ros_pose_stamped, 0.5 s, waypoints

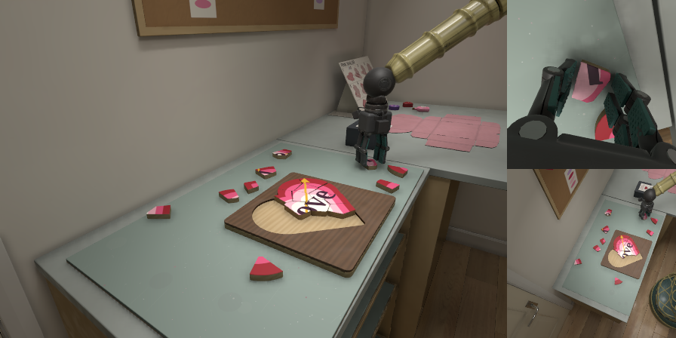R 564 -430 39, 0 1 -100, -74 -67 0, 51. Camera 409 546 417, 47 -78 -40, -86 -50 -4
pose: {position: {x: 0.5638, y: -0.4302, z: 0.0395}, orientation: {x: -0.914, y: 0.406, z: 0.003, w: 0.002}}
gripper: {position: 0.0508}

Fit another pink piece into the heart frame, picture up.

pose: {position: {x: 0.5640, y: -0.4307, z: 0.0371}, orientation: {x: -0.914, y: 0.406, z: 0.000, w: -0.001}}
gripper: {position: 0.0338}
